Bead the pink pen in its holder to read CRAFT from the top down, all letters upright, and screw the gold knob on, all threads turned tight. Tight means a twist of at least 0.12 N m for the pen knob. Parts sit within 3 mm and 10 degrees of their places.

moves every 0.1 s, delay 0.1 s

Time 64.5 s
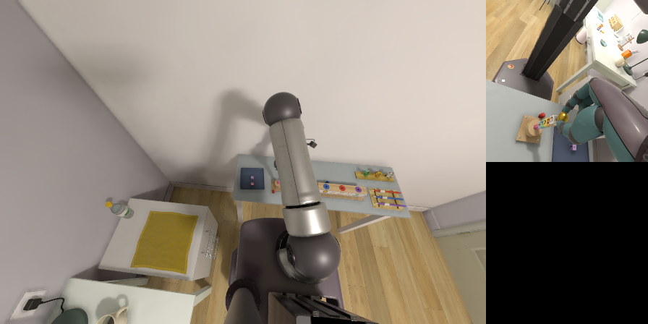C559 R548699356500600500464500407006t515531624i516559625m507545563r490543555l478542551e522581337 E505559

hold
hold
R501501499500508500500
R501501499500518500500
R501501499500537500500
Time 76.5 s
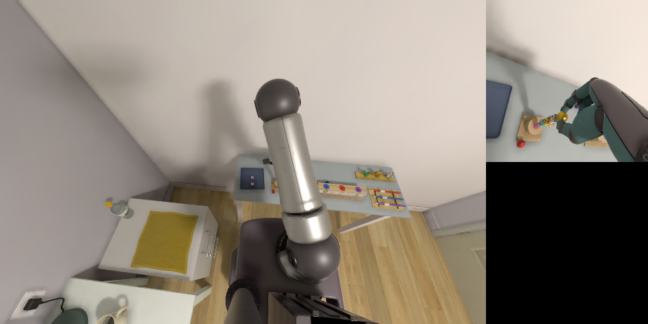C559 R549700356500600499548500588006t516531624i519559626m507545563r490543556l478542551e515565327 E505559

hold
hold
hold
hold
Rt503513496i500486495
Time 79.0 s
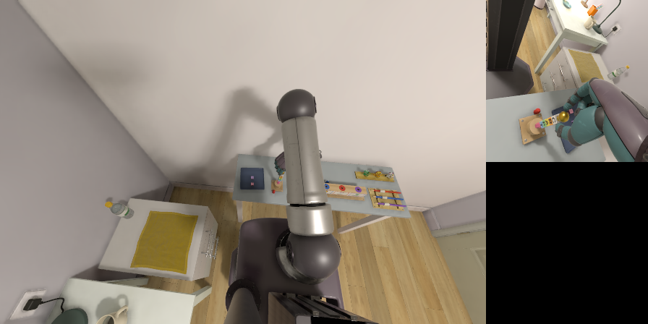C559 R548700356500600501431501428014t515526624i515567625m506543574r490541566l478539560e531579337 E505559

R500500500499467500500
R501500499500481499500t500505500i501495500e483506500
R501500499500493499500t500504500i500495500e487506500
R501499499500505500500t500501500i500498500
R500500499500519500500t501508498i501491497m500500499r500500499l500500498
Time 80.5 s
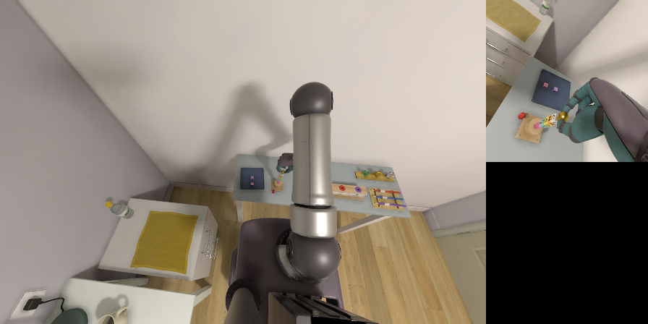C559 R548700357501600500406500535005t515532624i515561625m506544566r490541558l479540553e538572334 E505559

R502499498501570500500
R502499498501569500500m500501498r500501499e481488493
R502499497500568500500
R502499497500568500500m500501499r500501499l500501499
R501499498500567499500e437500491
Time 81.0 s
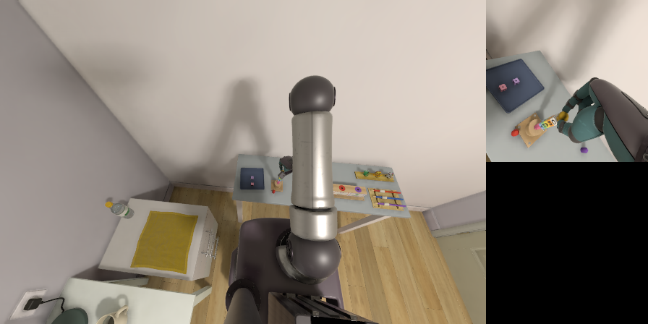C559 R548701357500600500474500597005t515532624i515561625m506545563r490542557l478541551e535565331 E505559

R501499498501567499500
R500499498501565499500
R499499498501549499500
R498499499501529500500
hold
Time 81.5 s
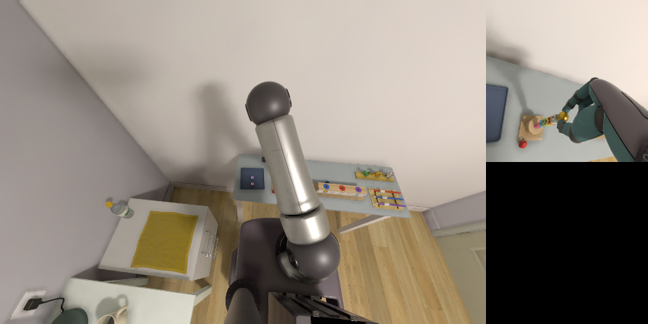C559 R549700356500600499554500584006t515532624i515561625m506545563r490543556l478542551e510566326 E505559

hold
hold
hold
R500499500500499500500t502516495i503485495
R500499500500496500500t501506498i501494498
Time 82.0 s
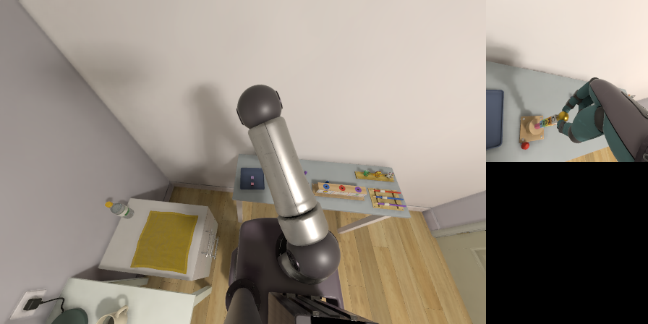C559 R548700356500600500559500580006t515532624i515561625m506545563r490543556l478542551e505567324 E505559

R501499500500485500500t500499500i500501500
R501499499500473500500t500497500i499503500
R502499499500457500500t500496500i499504500e554495514
R500500499500445500500t500496500
R499500499500437501500i500503500m500500502r500499502l500499501
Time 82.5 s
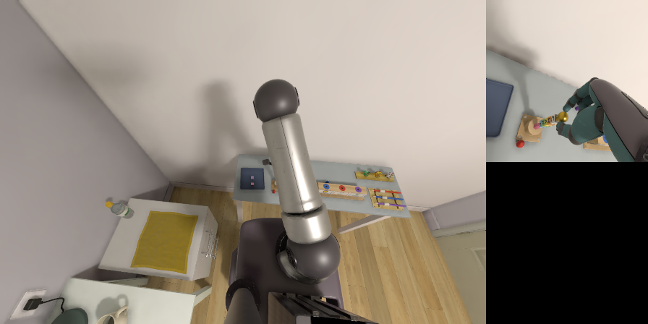C559 R549700357501600499531500595012t515528624i515565625m506545563r490543556l478542551e514565327 E505559

R498499498500434502500m500500504r500497503l501498505
R500499498500433502500m500499504r500498506l500499504
R501499497500432501500m500499507r500499504l501498504
R502499497500431501500l501499504
R502500496500429500500m500501504r500500502l501500504e516516509
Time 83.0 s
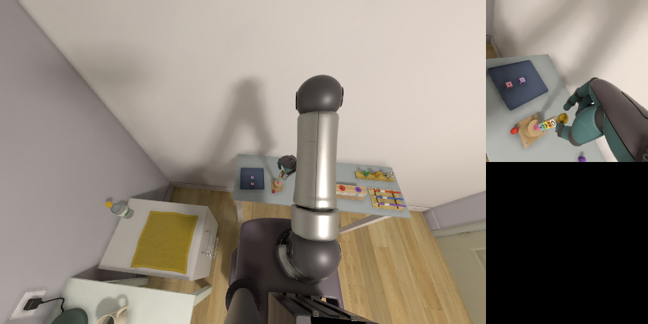C559 R547700357501600500445500584014t515526624i515568626m506543570r490540562l478539556e538565330 E505559

R503500496499427500500m500500502r500500502
R503500496499425500500m500500502r500500502
R502500497498424500500r500500502l500500501
R503500497498424499500r500500502
R502500498499424499500m500500501
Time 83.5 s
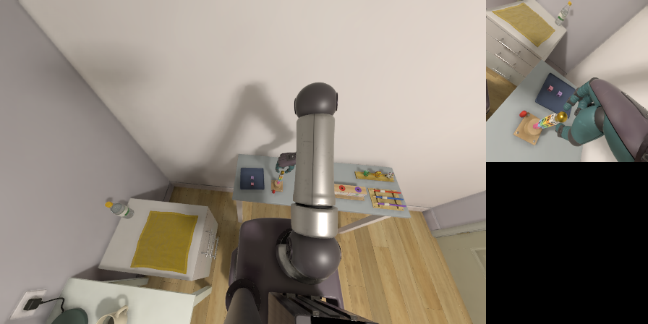C559 R547701357500600501400500498014t515526624i515568626m506544573r490540565l479539559e540572334 E505559

R502500498499425499500r500500501
R501499499499429499500
R501499499499439499500
R501499500499453500500t500505500i500495500
R501499500499468500500
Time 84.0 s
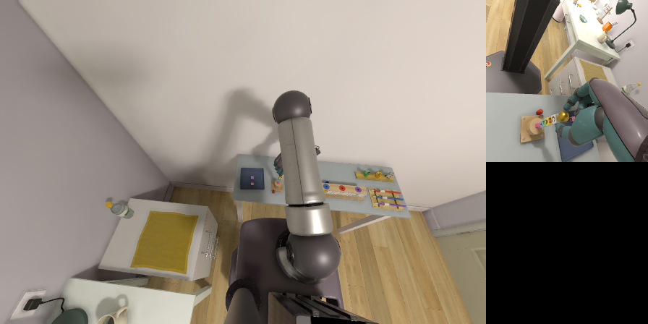C559 R548701356500600501444501417014t515526624i515567626m506543574r490540566l479539560e528580337 E505559

Rt500505500i500494500e484507500
R501500499500494500500t500504500i500494500
R500500499500506500500t500501499i500497499e494505501
R500500499500521500500t501509497i502491496m500500498r500500499l500500499
R501500499500536500500t502517495i503484494m500500497r500500497l501500497
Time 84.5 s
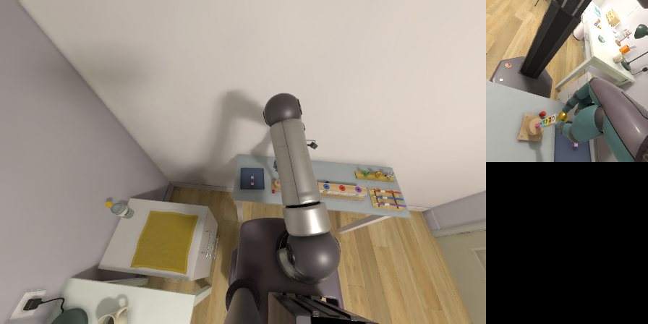C559 R548700356500600500458500409007t515530624i515561626m506544574r490540566l479539560e522582337 E505559

R502500499500551500500t502520493i503482493m500500497
R501499499501561500500m500500497r500500497l501500497
R501499499501567500500m500500497r500500497
R501499499501569500500t502518494i503482493m500500497r500500497l500500498
R501499499501570501500m500500497r500500497l500500498
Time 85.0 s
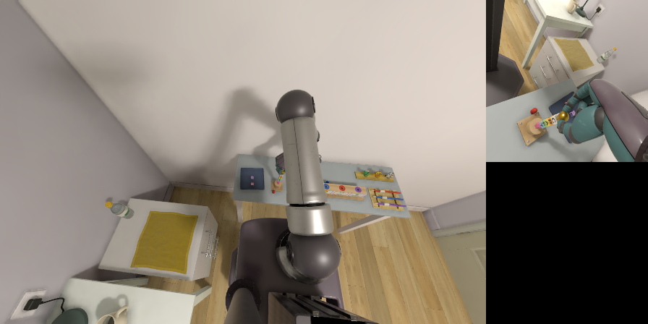C559 R548701356501600500408501461005t515532624i516561625m507544569r490540561l479539556e530579337 E505559

R501499499501570501500
R501499499501571501500m500500497r500501497l500501498
R501499499500571501500
R501499499500571500500m500500497l500501498
R501499499500570500500
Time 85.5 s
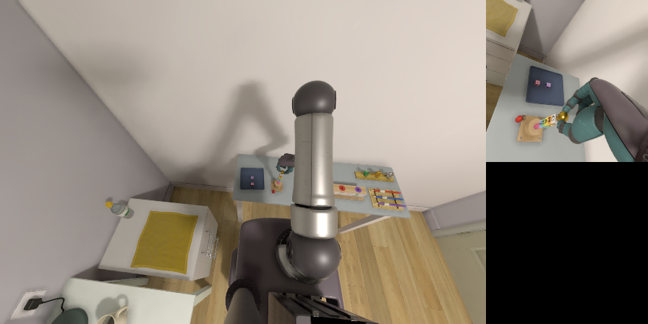C559 R547701357500600500416500554005t515532624i516561625m507544565r491541557l479540553e538570333 E505559

R501499498500569500500m500501498r499501499l500501499e481487492
R501499498500568500500
R501499497501567500500
R502499498501567499500r500502499e436500492
R502499498501567499500
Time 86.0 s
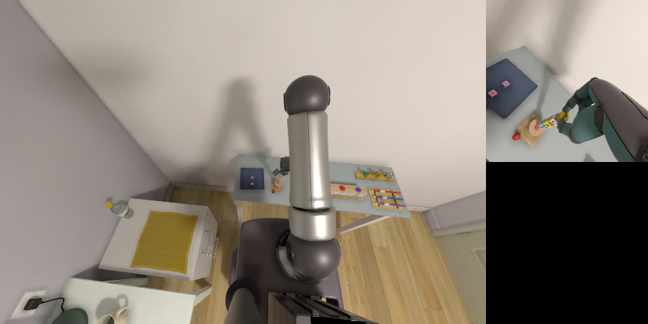C559 R548701357500600500494500600006t515532624i516561625m507545563r490541556l478541551e532565330 E505559

R501499498501564499500
R499499498501547499500
R498499500501527500500
hold
hold
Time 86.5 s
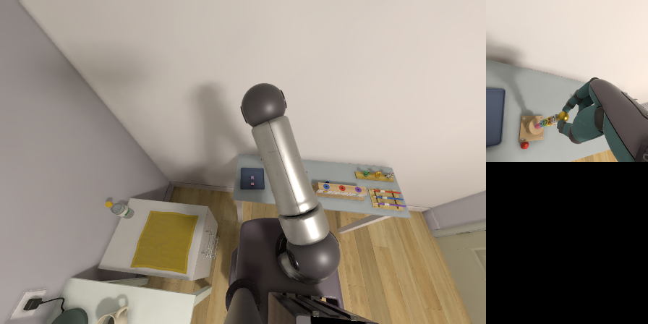C559 R549701356500600500558500582006t515532624i516561625m507545563r490543556l478542551e508566325 E505559

R500499500
hold
hold
hold
R501499499500499500500t502514496i502486496
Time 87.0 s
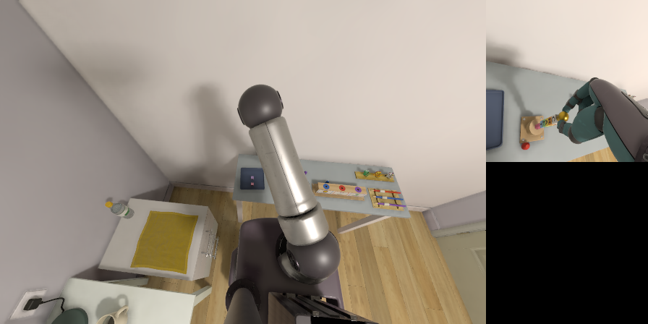C559 R548701356500600500559500581006t515532624i516561625m507545563r490543556l478542551e505567324 E505559

R501499499500496500500t501505499i501495499
R501499499500486500500t500499500i500501500
R501500499500473500500t500497500i500503500e536496510
R501500499500457500500t500496500i500503500
R501500499500444500500
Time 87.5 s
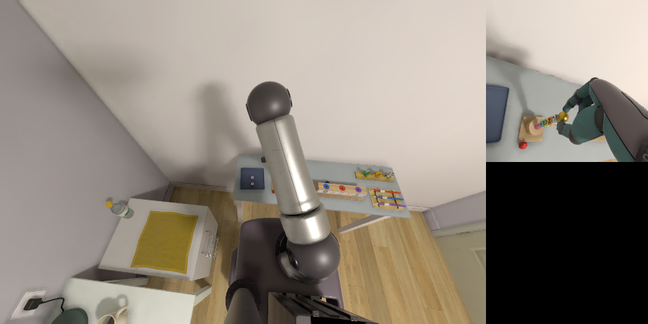C559 R548701357501600500549500587009t515530624i515563625m507545563r490543556l478542551e511566326 E505559

R500499498500437501500i500502500m500500502r500499502l500499502
R500499498500434501500m500499506r500498504
R499499498500434502500t500499500i499502500r500499503l501498505
R500499498500433501500m500501504r500499506l501499503e541506505
R502499497500431501500i500501500m499501504
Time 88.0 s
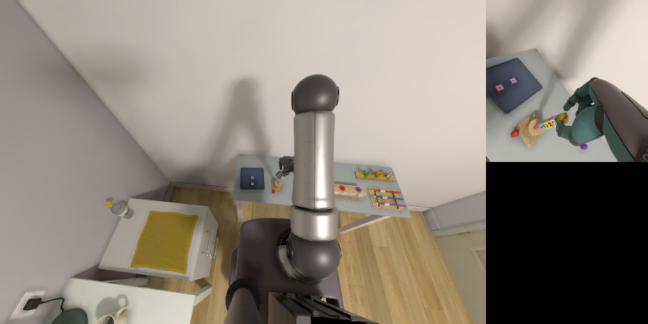C559 R547701357501600500462500592013t515527624i515567625m507544568r490541559l478540555e536564330 E505559

R502500496499428500500m499500502r500499505l500500502e508518511
R503500496499426500500m500500502r500500502e498522513
R503500495498425500500m500500502r500500502l500500502
R503500496498424499500l500500502
R502500497499424499500m500500502
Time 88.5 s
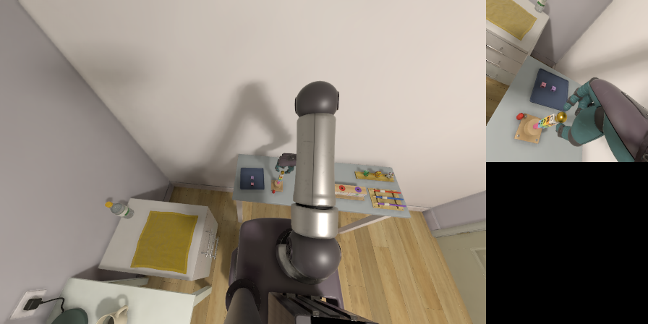C559 R547701357500600501404500529015t514527624i515568625m506544571r490540565l478539558e540571334 E505559

R502500498499424499500
R502499498499425500500m500499501l501500501
R502499499499429499500m500499501
R501499500499439500500
R501499500499453499500t501504500i500495500
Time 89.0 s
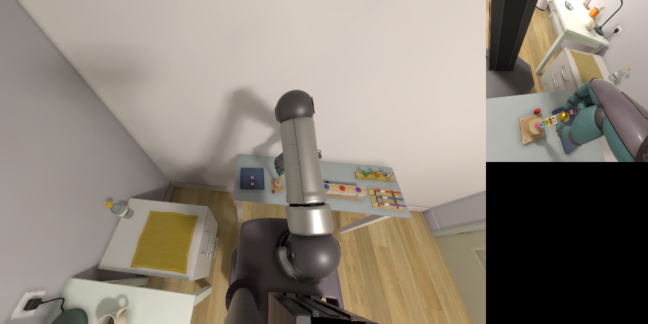C559 R548701356500600501432501426014t514527624i515568625m506543574r490540566l479539560e530579337 E505559

R500499500499469500500
R501500499499482500500t500504500i500495500
R501500499500494500500t500503500i500494500
R501500499500506500500t500501500i500496500
R500500499500521500500t500505499i501493498l500500499
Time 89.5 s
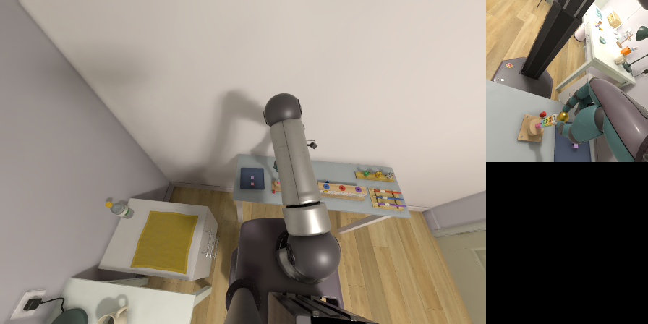C559 R548701356500600500462500408008t515530624i515562626m506543574r490540566l479539560e523582337 E505559

R501500499500536500500t501513496i502487495m500500497r500500497l500500497
R501500499500550500500t502520493i503482492e530491500
R501499499501561500500t503520493i503483493m500500497r500500497l501500497
R501499499501567500500t503520493i503482493m500500497r500500497l501501498
R501499499501570501500m500500497r500500497l501501498
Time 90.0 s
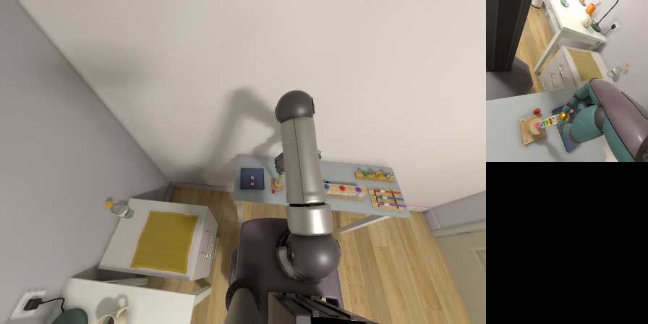C559 R548701356501600500417501444005t514532624i516560625m506544571r490540563l479540556e530580337 E505559

R501499499500571501500m500500497r500500497l500500498
R501499500500571501500
R501499500501570501500i503481493m500500497r500501497l500500498
R501499499501570500500
R501499499501570500500m500500497l500501498
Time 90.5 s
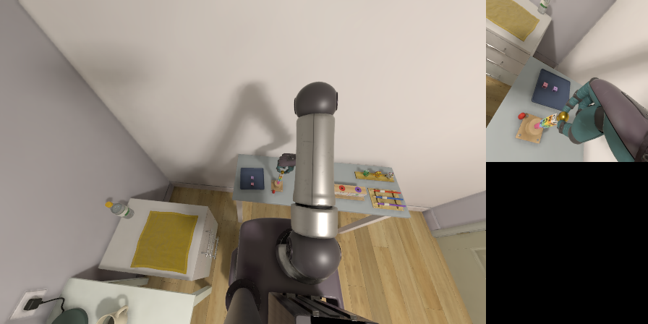C559 R548701357500600500407500536005t515532624i515560625m507544566r491541558l479540553e540571334 E505559

R501499498500570500500m500500497r499501498e494483489
R502499497500570500500e473490494
R502499497500569500500e450497497
R501499498500568500500m500501499r500502499l500501499
R502499498501567499500e428502493
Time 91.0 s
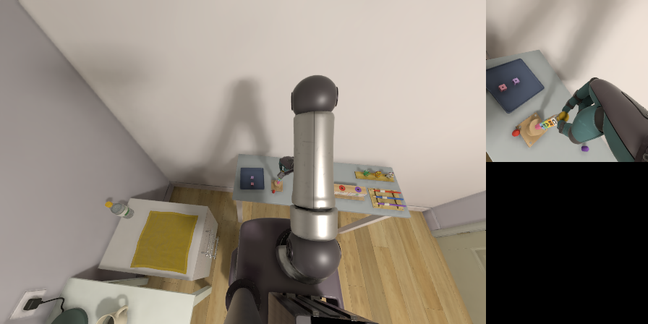C559 R548701357500600499476501597005t514532624i515560625m507544563r490542556l478541551e536565330 E505559

R502499498501567499500
R501499498501564499500
R499499499501547499500
hold
hold
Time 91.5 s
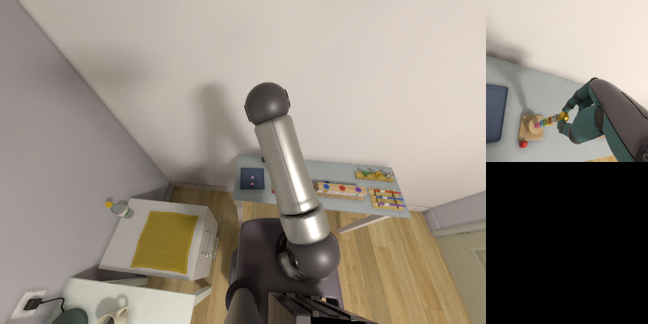C559 R549701356500600499554500584006t515532624i515560625m507545562r490543556l478542551e510566326 E505559

R501499501501504500500
hold
hold
hold
R500499499500499500500t503514496i503485495
R501499499500496500500t501505499i501495499
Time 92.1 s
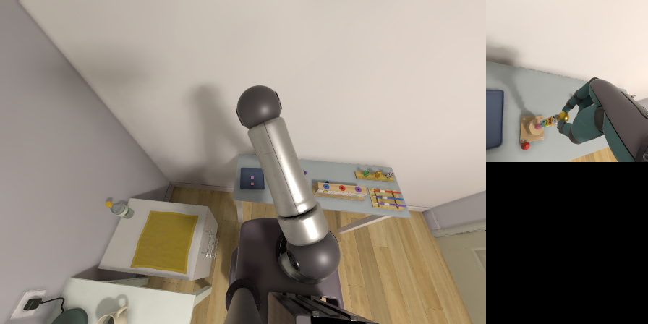C559 R548701356500600500559500580006t515532624i515560625m507545562r490543556l478542551e505567324 E505559

R501499499500485500500t500499500i500501500
R501499499500472500500t500497500i499503500
R501499499500457500500t500496500i500504500e554495514
R500499499500445500500i500503500
R500499498500437501500i500503500m500500502r500499502l500499501
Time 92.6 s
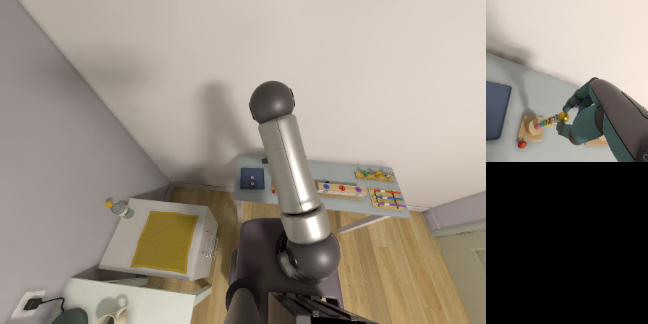C559 R549701357501600500538500593011t515529624i515564626m507545562r490543556l478542551e514566327 E505559

R499499498500433501500m500499506r500498504l500498504
R500499498500431502500m500500507r500497505l501497504
R500499497500431501500t500499500m500500503r500499506l501499505
R502499497500430501500m500498504e531511506
R502500496500428500500m499498504r500501503l500500503
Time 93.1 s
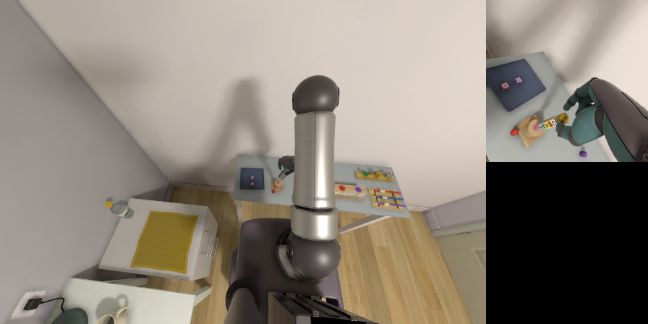C559 R547701357501600500452500588014t515527624i515567626m507544569r490540561l479539555e538565330 E505559

R503500496499426500500r500500502
R503500496498425500500l500500502
R503500496498424499500m500501501r500499501
R503500497499424499500m500501501r500499501
R503500498499424499500m500501501
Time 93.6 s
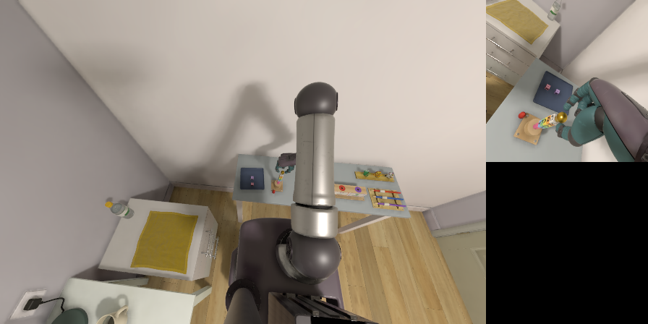C559 R547701357500600501401500517014t515526624i515567626m506542572r490541565l478539559e540573335 E505559

R502499498499425499500m500501501r500500501
R501499499499430499500
R501499500499441499500
R500499500499455500500t500504501i500494500m500500501
R501499500499470500500
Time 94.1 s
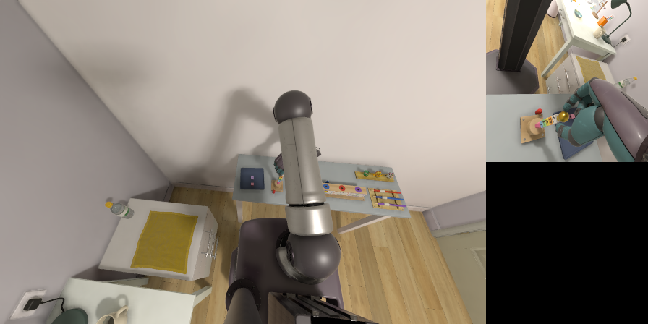C559 R548701356500600501439501421014t515526624i515567626m506544574r490540566l478539559e528580337 E505559

R501499499499483500500t500505500i500494500e483507500
R501500499500495500500t500506500i500494500
R501500499500508500500t500505499i500495499e494506501
R500500499500522500500t501512497i502488496m500500498r500500498l501500499
R501500499500537500500t502519493i503482492m500500497r500500497l501500497
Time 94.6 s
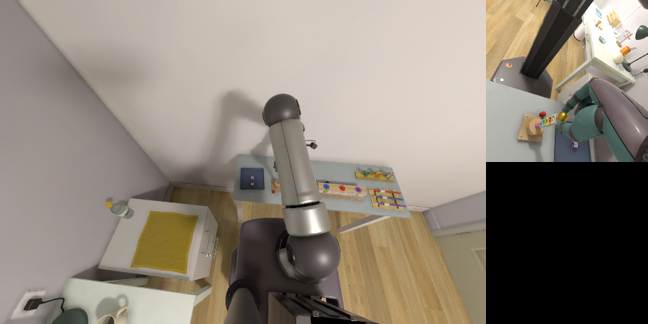C559 R548701356500600500460500408007t515530625i515561626m506543574r490540566l478539559e522582337 E505559

R501500499500551500500t503521492i504480492m500500497r500500497
R501499499501562500500m500500497r500500497l501500497
R501499499501568501500m500500497r500500497
R501499499501570501500m500500497r500500497l500500498
R501499500501571501500
